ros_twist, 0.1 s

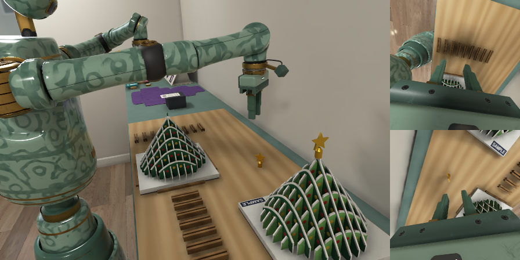R 660 -178 208, 0 0 -100, -74 -68 0, 30. L 381 280 277, 0 0 -100, 100 0 0, 40. Base. Camera 318 -863 472, 20 90 -38, 97 -25 -8

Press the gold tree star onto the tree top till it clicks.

right_twist: {linear: {x: 0.000, y: 0.000, z: 0.000}, angular: {x: 0.00, y: 0.00, z: 0.00}}
right_gripper: {position: 0.030}
left_twist: {linear: {x: 0.000, y: 0.000, z: 0.000}, angular: {x: 0.00, y: 0.00, z: 0.00}}
left_gripper: {position: 0.040}
cmd_vel: {linear: {x: 0.077, y: 0.030}, angular: {z: 0.00}}
